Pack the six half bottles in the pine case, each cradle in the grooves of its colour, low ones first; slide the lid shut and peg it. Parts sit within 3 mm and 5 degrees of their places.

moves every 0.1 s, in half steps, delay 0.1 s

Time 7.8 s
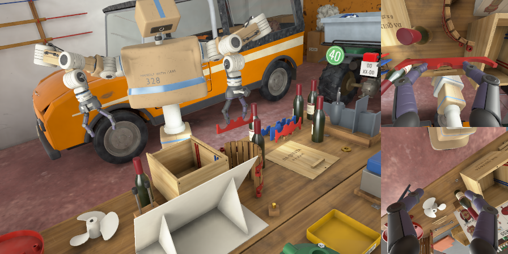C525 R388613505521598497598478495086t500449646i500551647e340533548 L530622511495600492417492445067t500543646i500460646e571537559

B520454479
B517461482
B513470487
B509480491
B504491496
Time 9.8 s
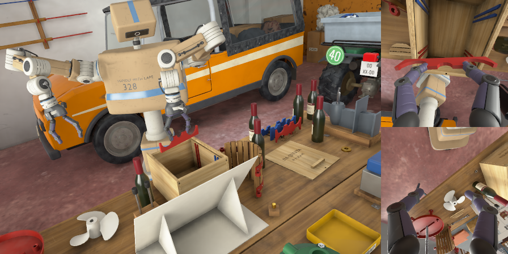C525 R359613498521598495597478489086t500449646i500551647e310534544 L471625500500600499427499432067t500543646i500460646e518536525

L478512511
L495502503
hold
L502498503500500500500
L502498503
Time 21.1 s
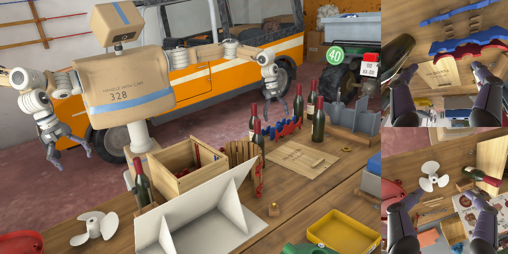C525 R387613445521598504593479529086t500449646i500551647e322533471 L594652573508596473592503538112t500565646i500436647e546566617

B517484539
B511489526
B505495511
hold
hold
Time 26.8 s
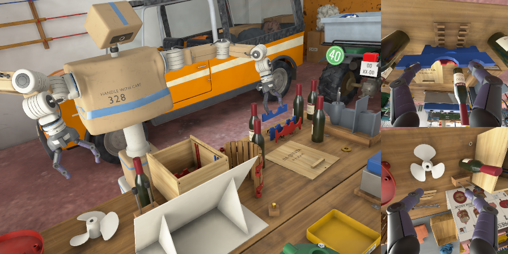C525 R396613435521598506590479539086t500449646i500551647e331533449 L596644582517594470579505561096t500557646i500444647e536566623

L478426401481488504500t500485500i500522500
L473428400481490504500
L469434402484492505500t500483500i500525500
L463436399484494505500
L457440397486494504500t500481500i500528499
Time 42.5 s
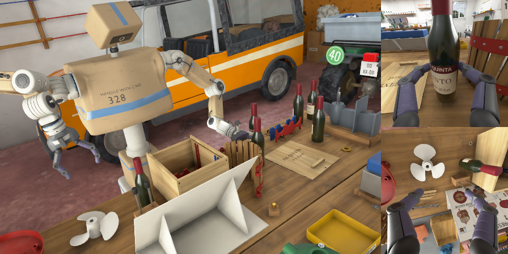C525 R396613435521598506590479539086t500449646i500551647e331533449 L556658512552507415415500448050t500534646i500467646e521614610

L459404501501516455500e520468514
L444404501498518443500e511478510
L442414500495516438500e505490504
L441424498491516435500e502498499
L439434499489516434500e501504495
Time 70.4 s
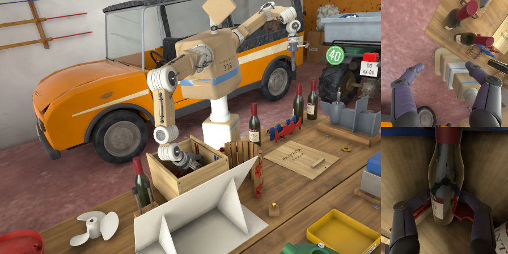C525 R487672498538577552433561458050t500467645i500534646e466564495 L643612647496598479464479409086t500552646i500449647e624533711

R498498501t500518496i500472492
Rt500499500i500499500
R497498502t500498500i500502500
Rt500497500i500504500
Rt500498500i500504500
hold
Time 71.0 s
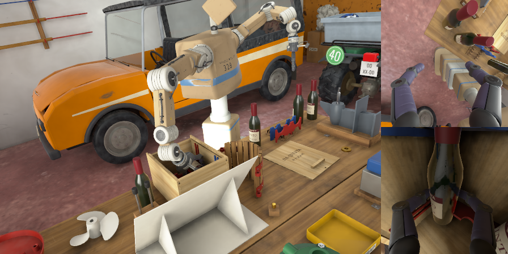C525 R486672498538577552433561458056t500463646i500536647e466565495 L643612647496598479464479409086t500552646i500449647e624533711

Rt500499500
hold
hold
R494482494500498500500
R489464486t500499499
R488444488t500499500
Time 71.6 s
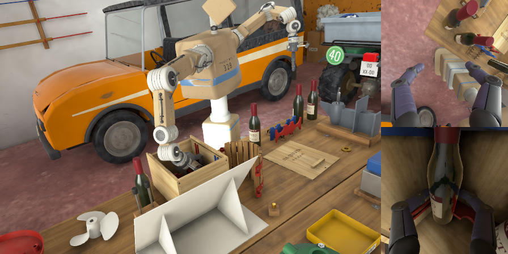C525 R486671498538577552433561458060t500462646i500539647e467564495 L643612647496598479464479409086t500552646i500449647e624533711

R490428495501500497500
R488406500
R486388499
R486376499
R487376501503502501500t500494500i500506500e503406536
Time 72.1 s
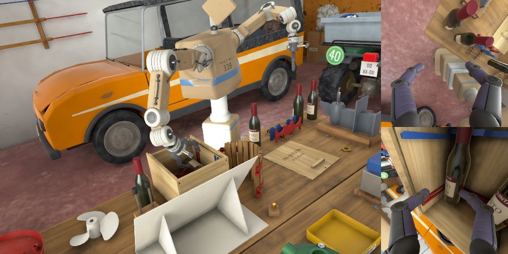C525 R483650495538577552434562457061t500461646i500539647e469546496 L643612647496598479464479409086t500552646i500449647e624533711

R502382511505508501500t500488500i500513500
R525400527511518503500i500512500
R558438549521532508500
R584482566531544512500t500497500
R590508572534548514500
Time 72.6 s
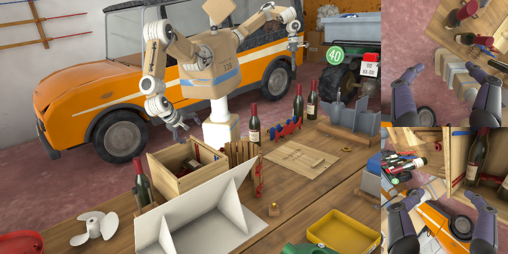C525 R488623501542574552426561473084t500449646i500550647e469523507 L643612647496598479464479409086t500552646i500449647e624533711

R592516576537550515500
R585518572538548517500
R580518571539546519500
R573518568540546520500
R567518565540546520500
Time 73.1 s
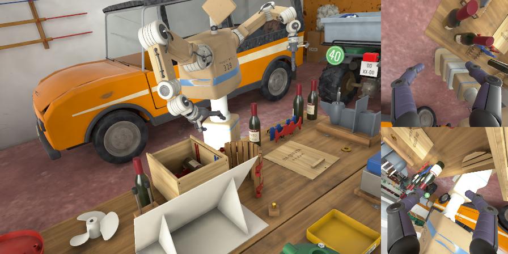C525 R512627520555564554417548529086t500448646i500551647e464527508 L643612647496598479464479409086t500552646i500449647e624533711

R562516561542544519500
R558514558545542520500
R552512555545540520500
R546512554545540520500
R540512548545538520500
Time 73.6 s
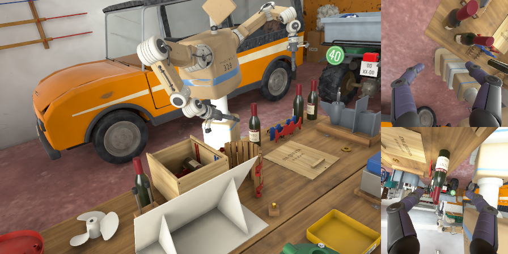C525 R530632537565554553432510573086t500448646i500551647e461540502 L643612647496598479464479409086t500552646i500449647e624533711

R537510546546538519500
R533510543548536518500
R529510541551536519500
R524508537551534519500
R522510536550534517500
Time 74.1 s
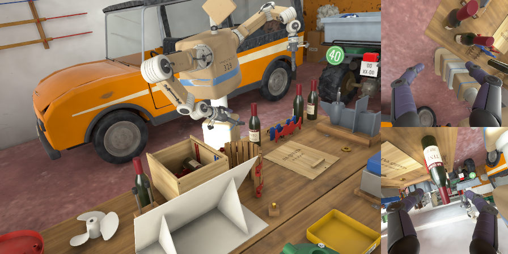C525 R540636549575543551463463585086t500448646i500551647e462556498 L643612647496598479464479409086t500552646i500449647e624533711

R517510532550532517500
R514510531553532515500
R512510528552532513500
R509510527552532513500
R507510524555530514500
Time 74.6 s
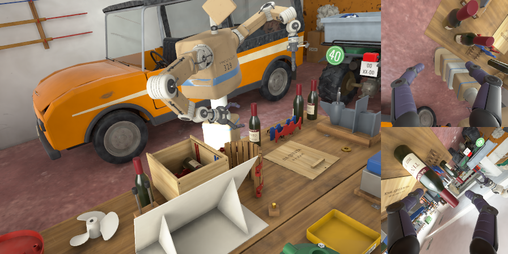C525 R546638557584532545496422563086t500448646i500551647e464573497 L643612647496598479464479409086t500552646i500449647e624533711

R506510522554530512500
R503510521553530510500
R502512520555530509500
R499514517556528508500
R497514514556528508500
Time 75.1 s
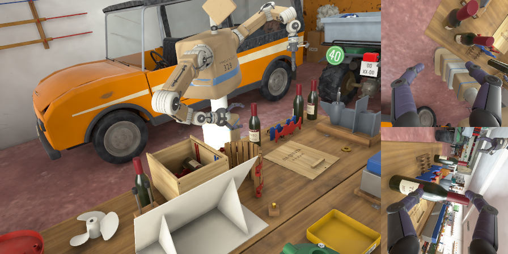C525 R548642562592521533518402513086t500448646i500551647e465591501 L643613647496598479464479409086t500552646i500449647e624533711

R497514511556528508500
R496514512555530507500
R495516510555530507500
R495518510556528504500
R492518507556528504500
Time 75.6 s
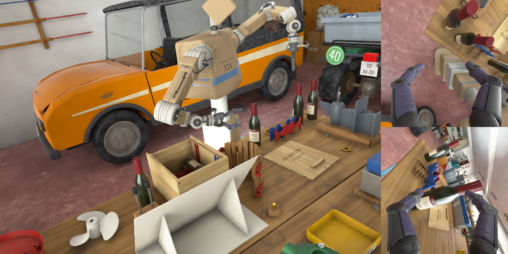C525 R547646565597515517521413456086t500448646i500551647e462605512 L643613647496598479464479409086t500552646i500449647e624533711

R491518505558530503500e493540546
R491520505555528502500e492536549
R491522505555528502500e480526556
R491522501557530501500e470518560
R490524499556530499500e471516561
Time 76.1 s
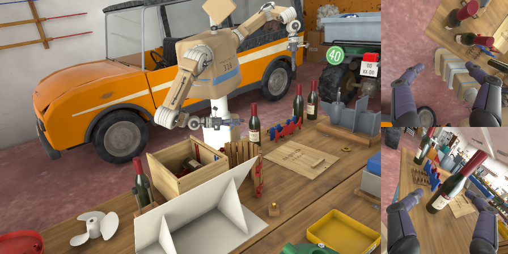C525 R545652566599513498505450414086t500448646i500551647e459614525 L643613647496598479464479409086t500552646i500449647e624533711

R490526499553528499500e479514555
R492526498548526499500e479508555
R497520495537520499500e483504543
R497514495527514498500e494506525
R498508497516508500500
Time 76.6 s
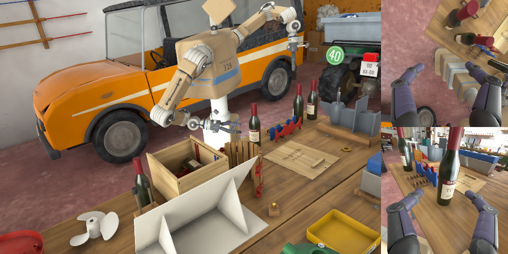C525 R544659564597518481482493402086t500448646i500551647e452617540 L643613647496598479464479409086t500552646i500449647e624533711

hold
hold
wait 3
R497498499
R496498498
hold
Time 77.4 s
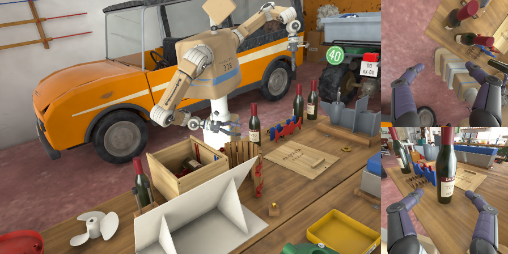C525 R544661564596519479478500402086t500448646i500551647e452618541 L643613647496598479464479409086t500552646i500449647e624533711

hold
hold
R517502494500502500500t500507500i500495500
R536506490
R542508489i500495500
R539508488498500501500t500501500i500495500
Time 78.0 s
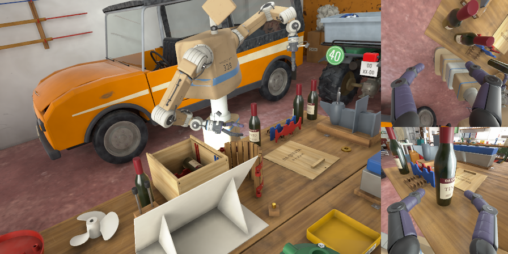C525 R548662562596519478477500403079t500453646i500548647e454619541 L643613647496598479464479409086t500552646i500449647e624533711

R539506488t500512499i500479498
R536506490500500500500t500498500i500496500
R533504492t500515499i500479497
R528504492t500494501i500510501
R516502495
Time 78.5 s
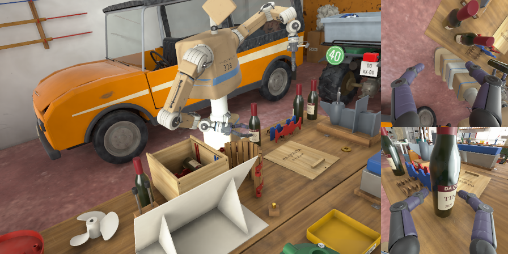C525 R558664560596519477477500403060t500459646i500535646e460624541 L643613647496598479464479409086t500552646i500449647e624533711

Ri500514501
Ri500507500
Rt500506500i500493500
Rt500511500i500488500
Rt500511500
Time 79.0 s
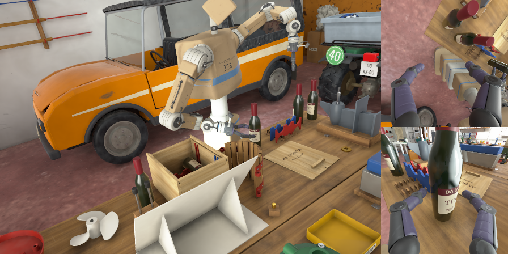C525 R561664559595519477477500403072t500456646i500544647e461624541 L643613647496598479464479409086t500552646i500449647e624533711

Rt500512500i500488500
Rt500503499i500495499
Rt500516496i500477494
Rt500528490i500459483
Rt500534487i500452477
hold
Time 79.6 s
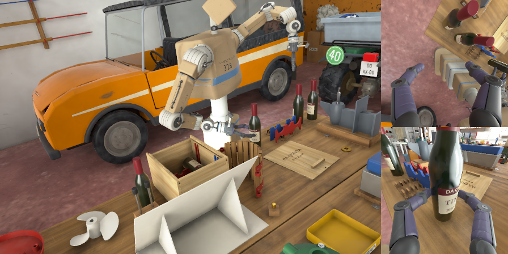C525 R561664559595519477477500403050t500466646i500533646e461624541 L643613647496598479464479409086t500552646i500449647e624533711

Rt500536486i500451476
hold
Rt500535486i500450476
hold
R498494501
R498476501
R501454497499498498500
R507436491495490499500
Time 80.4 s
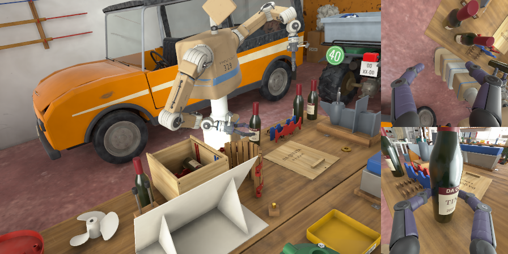C525 R561662559595520478477500403049t500467646i500533646e461624541 L643613647496598479464479409086t500552646i500449647e624533711

R516428484489478502500e505466422
R524434469480464502500
R527444460474452504500
R523452453471446506500
R515454451469446507500
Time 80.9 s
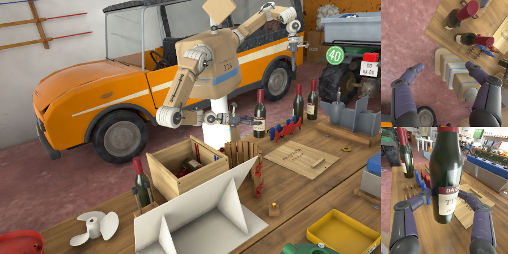C525 R567646553597522505509483402049t500467646i500533646e463611517 L643613647496598479464479409086t500552646i500449647e624533711

R506458452469448507500
R499458452467448508500
R491456450466450509500
R483456448465450512500
R474454445463450513500
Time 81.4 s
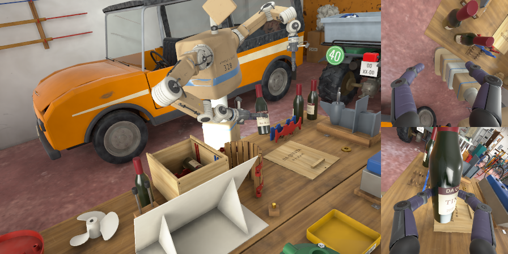C525 R567636540583537541555459427049t500467646i500533646e468577496 L643612647496598479464479409086t500552646i500449647e624533711

R468452442463452513500
R459452443463454513500
R449452442462456514500
R437450438459456513500
R431452439459458513500
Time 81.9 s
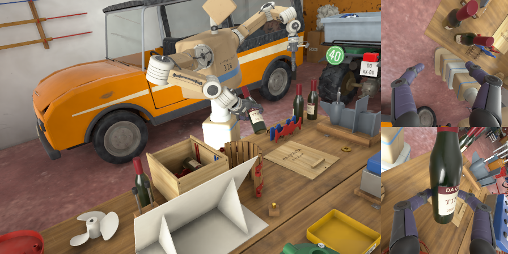C525 R554625525554565554583450476049t500467646i500533646e465555496 L643612647496598479464479409086t500552646i500449647e624533711

R420454436459460513500
R411456437460464515500
R405460438462468514500
R403466439463472513500
R403474444465476512500
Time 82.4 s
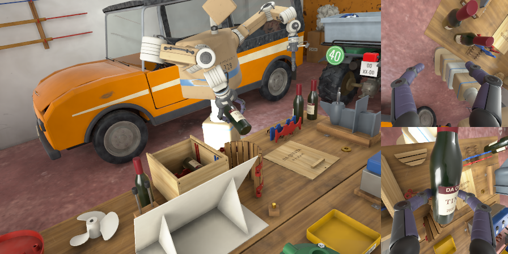C525 R530616506528588538589461523049t500467646i500533646e462538503 L643612647496598479464479409086t500552646i500449647e624533711

R401478443467480511500
R395484442468484510500
R395492442470486509500
R396500443473488509500
R400508446473492509500
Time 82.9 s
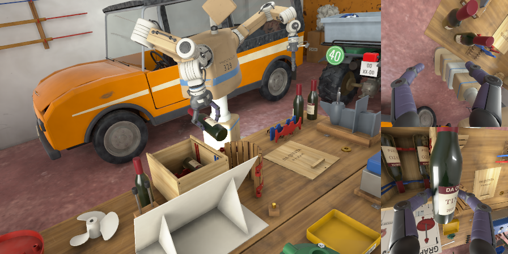C525 R503614490516598514586479547049t500467646i500533646e455524517 L643612647496598479464479409086t500552646i500449647e624533711

R404520448476494507500
R418530456481496507500
R442536469487498505500
R469534484492500502500
R487518494
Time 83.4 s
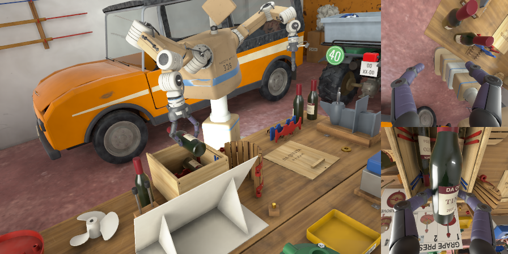C525 R482623477511599498584492553049t500467646i500533646e450525522 L642612647496598479464479409086t500552646i500449647e624533711

hold
R499494503
hold
hold
hold
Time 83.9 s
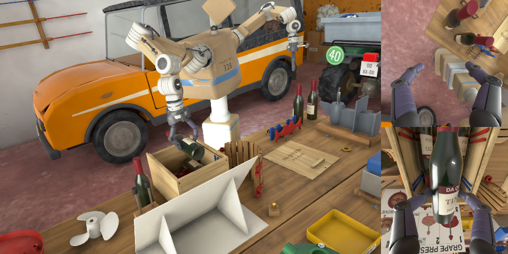C525 R481625477511599496585493553049t500467646i500533646e449526522 L643613647496598479464479409086t500552646i500449647e624533711

R500492504
hold
hold
R499492503
hold
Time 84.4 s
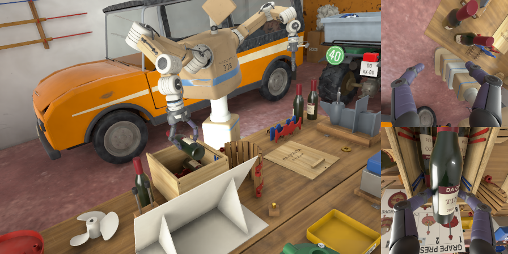C525 R481625477511599496585493553049t500467646i500533646e449526522 L643612647496598479464479409086t500552646i500449647e624533711

hold
R499510503
R500530504
R499548503
R498562504
R498570504498500501500
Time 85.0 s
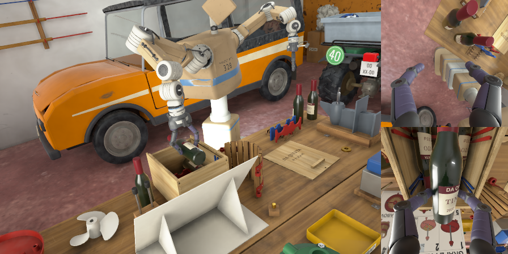C525 R481632477511599496585492553049t500467646i500533646e449530519 L643612647496598479464479409086t500552646i500449647e624533711

R498572504
R500574504
R500572504
R498562504
R498550504
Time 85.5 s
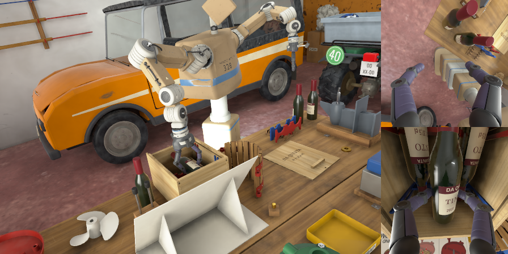C525 R481654477511599496585493553049t500467646i500533646e451542509 L643612647496598479464479409086t500552646i500449647e624533711

R498534504
R498522504
R499516503
R499514503
R499514503
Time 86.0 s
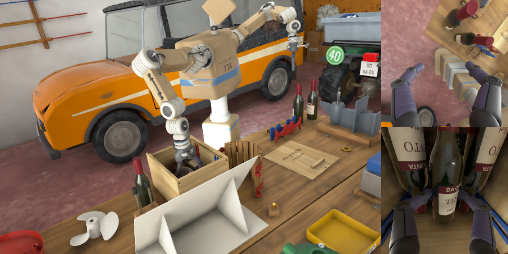C525 R481665477511599496585493553049t500467646i500533646e454549505 L643612647496598479464479409086t500552646i500449647e624533711

R498512504
R499504503
R499496503
hold
hold
R499494503
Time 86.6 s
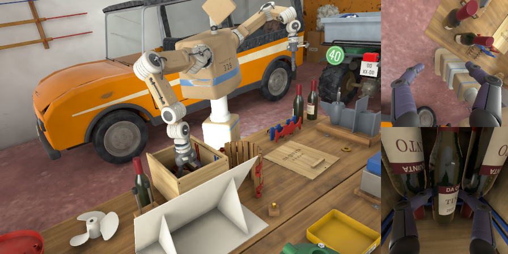C525 R481669477511599496585493553049t500467646i500533646e455552503 L643612647496598479464479409086t500552646i500449647e624533711

R499498503t500527491i500460484
R499498503t500509498i500485497
Rt500499500i500501500
Rt500497500i500503500
Rt500497500i500503500
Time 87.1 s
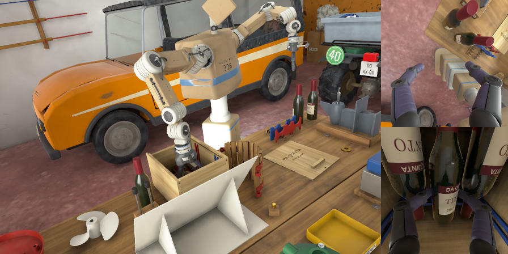C525 R481670477511599496585493553052t500466646i500534647e455552503 L643612647496598479464479409086t500552646i500449647e624533711

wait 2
Rt500497500i500503500
hold
Rt500496500
Ri500504500
Rt500495500
hold
Rt500495500i500505500
hold
Rt500494500
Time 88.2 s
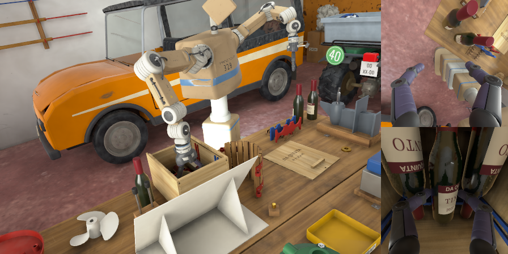C525 R481670477510599496585493553054t500465645i500535646e455552503 L643612647496598479464479409086t500552646i500449647e624533711

Ri500506500
hold
R497494502t500493501
R497478502i500507500
R495460503
R495444503i500502501
R499428503501500497500t500499500i500497500
